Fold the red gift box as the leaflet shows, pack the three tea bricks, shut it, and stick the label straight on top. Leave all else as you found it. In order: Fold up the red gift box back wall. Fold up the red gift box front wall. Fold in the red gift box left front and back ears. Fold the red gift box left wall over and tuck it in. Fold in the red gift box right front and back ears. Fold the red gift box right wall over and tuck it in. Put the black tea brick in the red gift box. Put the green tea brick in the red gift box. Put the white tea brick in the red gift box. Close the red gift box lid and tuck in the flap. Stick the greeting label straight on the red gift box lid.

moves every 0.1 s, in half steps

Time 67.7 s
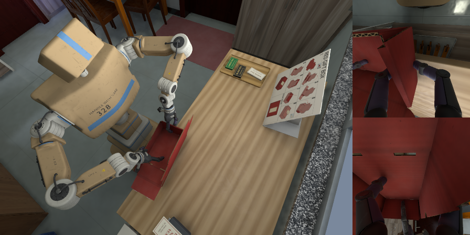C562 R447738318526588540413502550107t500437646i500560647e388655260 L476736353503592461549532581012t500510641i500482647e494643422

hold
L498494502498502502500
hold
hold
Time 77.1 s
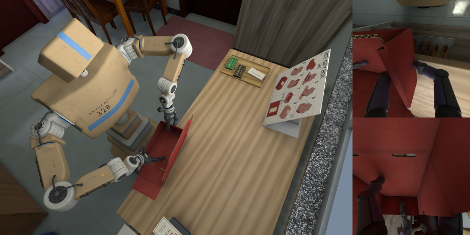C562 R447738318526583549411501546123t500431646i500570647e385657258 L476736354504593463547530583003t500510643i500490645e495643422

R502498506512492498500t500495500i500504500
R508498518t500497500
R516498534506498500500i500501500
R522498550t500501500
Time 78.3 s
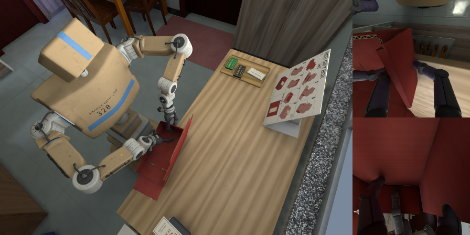C562 R460737346525581553410500544114t500433647i500563649e403662273 L476736354505593463547530583003t500510643i500490645e495643422

R518500542i500509497
R510500524t500494498i500510496
R504498510i500506498
Rt500499500i500503499
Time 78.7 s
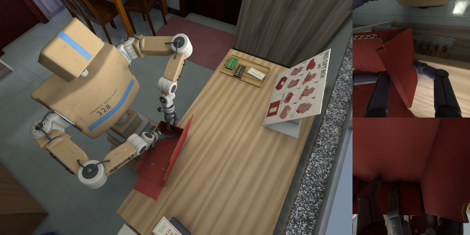C562 R462737351525581553410499544126t500427645i500574645e407662277 L476736354504593463547530583004t500510643i500490645e495643422

Rt500501501
Ri500499500
R502500506500498500500
R504500512t500501500i500498501
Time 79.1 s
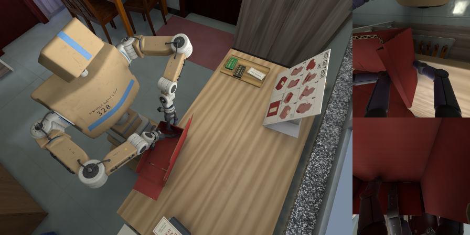C562 R463737352525581554410499543126t500427646i500574645e407662278 L476736354505593463547530583004t500510643i500490645e494643422

R506500516500496500500i500497501
R506500518500496500500
R506502516500496500500t500502500i500496502
R506506512
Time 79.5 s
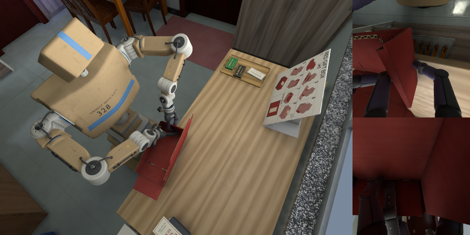C562 R464737355524581554409499541126t500428646i500572646e409662281 L476736354505593463547530583004t500510643i500490645e495643422

R504510508
R504514506t500507500
R504514504500498502500i500499500
R506512502t500507501
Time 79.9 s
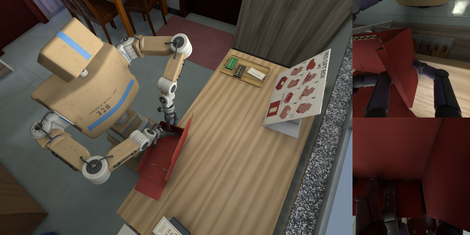C562 R465738355525581553409501542126t500428644i500572646e410663282 L476736354505593463547530583004t500510643i500491645e495643422

R508512500
R508512498t500509504i500489504
R508512498
R508512498
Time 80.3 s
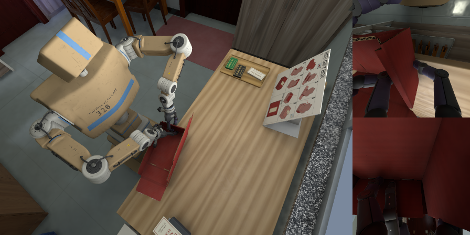C562 R465738355526581553409502541121t500430646i500568648e410662282 L476736354505593463547530583004t500511643i500491645e495643422

hold
hold
hold
R508510500502502506500 L498498500500504502500
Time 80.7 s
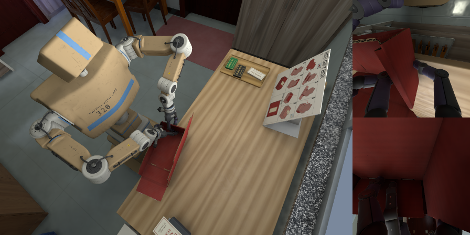C562 R466738355526581553409502542117t500432646i500565649e410662282 L476736354505593464547530583004t500511643i500491645e495643422

R510508502502506506500 L504500500500508502500
R512508502502510506500 L508500498498512500500
R512508500502510506500 L508498498498514500500
R510508498502512506500 L508498496500514500500i500531479
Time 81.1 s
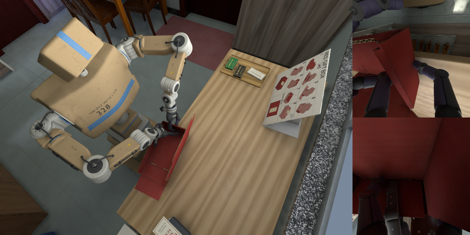C562 R468738355529581551412502548116t500432647i500564649e410663282 L478736354502593463553530579004t500510643i500491645e495643424

R510508498502512506500 L506498494500512500500
R510508498502512506500 L506498494498512500500e500498502
R510510498502512506500 L506500492498514500500
R510512498500512506500 L506500492500514500500
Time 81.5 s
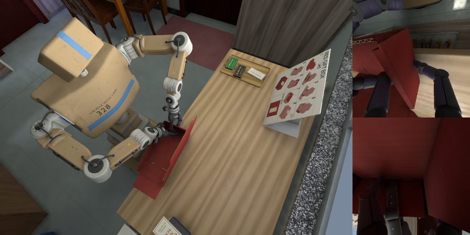C562 R470737355534580549416501555115t500433647i500564649e410664283 L480736353499593463560530574004t500511643i500491644e495643424

R508514496500510506500 L506498492500512500500
R506514496
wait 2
L498498500500500500500
hold
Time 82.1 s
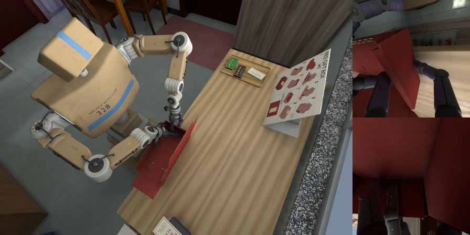C562 R471738355536580548418502557115t500433647i500564649e410664283 L481736353497593464562530572004t500510643i500491644e495643424

hold
hold
L498498500500500500500
hold
hold
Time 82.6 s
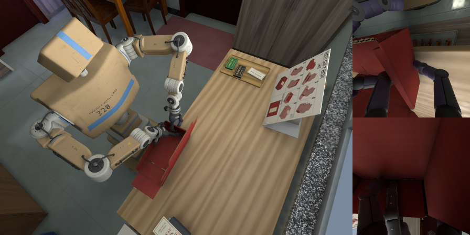C562 R471738355536580548418502557115t500433647i500564649e410664283 L481736353498593464562529573005t500511643i500490645e495643424

hold
Lt500482490i500530480
Lt500491496i500516492
Lt500501500i500500501
Lt500502500i500498500
Lt500504500i500496500
Lt500506501i500492500
Lt500509502i500491501
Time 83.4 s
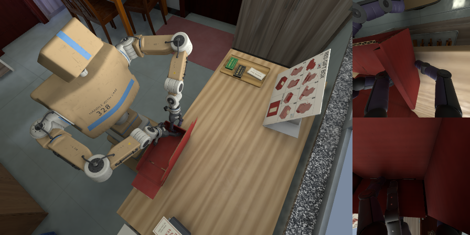C562 R471738355536580547418502558113t500434647i500563649e410664283 L481736353497593464562530572016t500517644i500485645e495643424

L500498502t500506502i500493501
hold
L500486502500496500500
L498468502502488502500
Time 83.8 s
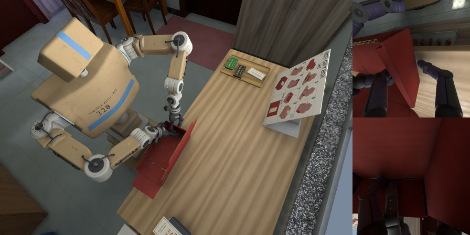C562 R471738355536580547418502558112t500434647i500563649e410664283 L481734353498593464561530574026t500522646i500480646e495642424

L496446504508482500500
L496430504512482498500t500502501i500497501
L500424504t500512501i500487501
L502426504498502500500
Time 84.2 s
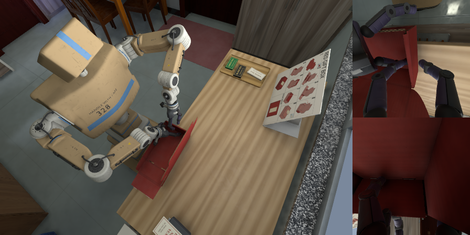C562 R471738355536580548418502558113t500434647i500563649e411664283 L481721354502595469554525580038t500528647i500473647e493633423

L510446508492522500500t500509500i500491500e500474540
L516470510488542494500e504490544
L520490510488554490500e508504544
L520498512486558490500e508512542
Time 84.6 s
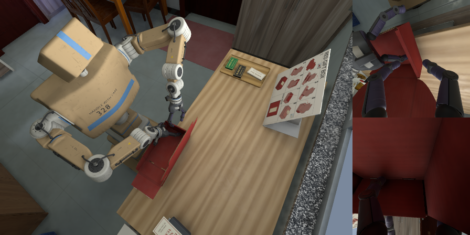C562 R471738355536580547418502558112t500434647i500563650e411664283 L484715355495592462576528559050t500534646i500467647e493630432

L522496512486556490500
L524496512486558488500
L524498512486558488500
L522498510486558488500
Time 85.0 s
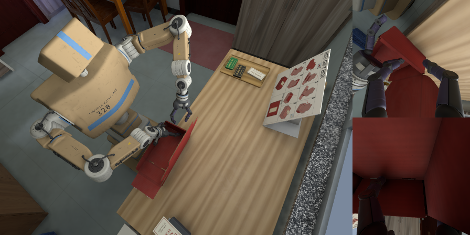C562 R471738355536580547418502558112t500434647i500563650e410664283 L489715358486589457594526521050t500534646i500467647e494632439

L522498508486558488500
L522498506488556488500
L526498502482550496500
L534502500474542510500
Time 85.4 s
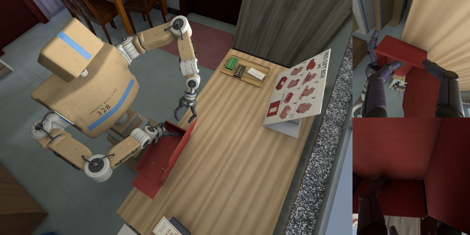C562 R471738355536580547418502558112t500434647i500563650e411664283 L494715358473585454596521482050t500534646i500467647e495634441

L542504494466532524500
L548508488460524532500
L548510482460520538500
L546510480460518538500
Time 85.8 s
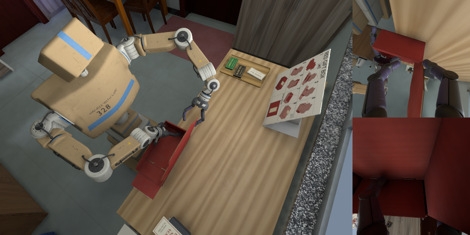C562 R471738355536581547418503558112t500434647i500563650e410664283 L503716355446561442584534458050t500534646i500467647e497648438

L536510474464516534500
L516514468470512530500
L492516464480508520500
L474514468490504510500
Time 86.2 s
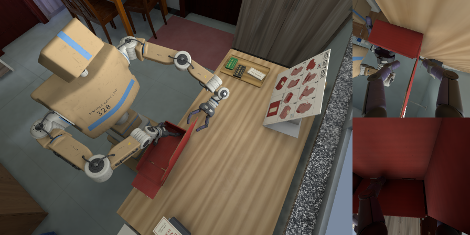C562 R472738355536581547418503558112t500434647i500563650e410664283 L506719349432539438574539445050t500534646i500467647e494667421

L472508476
L482500488
L494498496
hold
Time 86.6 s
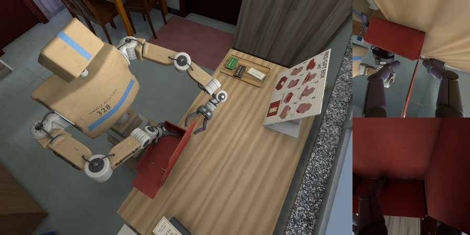C562 R471738355536581547418502558112t500434647i500563650e411664283 L503720347432538438573539444050t500534646i500467647e494668420

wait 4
L496496500
hold
hold
L496496502
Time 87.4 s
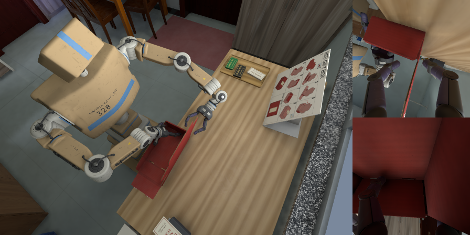C562 R471738355536581547418502558112t500434647i500563650e411664283 L503720347432538437573539444050t500534646i500467647e494668420

hold
L494498500
L484502490
L474506482
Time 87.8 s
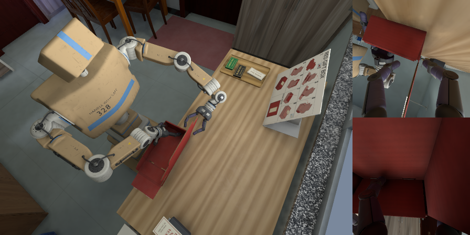C562 R471738355536581547418503558112t500434647i500563650e411664283 L501720345432538437573539444050t500534646i500467647e494668421

L472508484
L472506494
L476502504
L478498510
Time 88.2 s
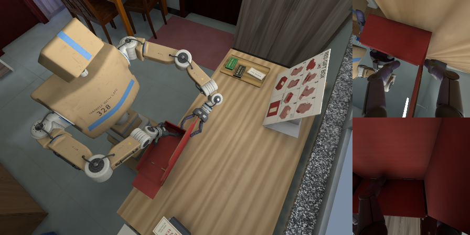C562 R471738355536581547418503558112t500434647i500563650e411664283 L497721344433539437574539445054t500537646i500467647e495667424

L478500512
L478506510t500494499
L484512506t500493499
L490516504t500493499
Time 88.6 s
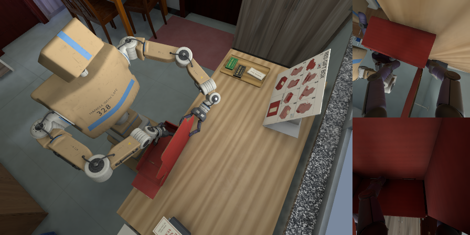C562 R471738355536580547418503558112t500434647i500563650e410664283 L495722345433539437574538445054t500538646i500467647e496667427

L492518502t500492499
L492518502t500496499i500503499
L490520500t500492499i500512498
Ri500498500 L490520500502500502500t500487498i500521496
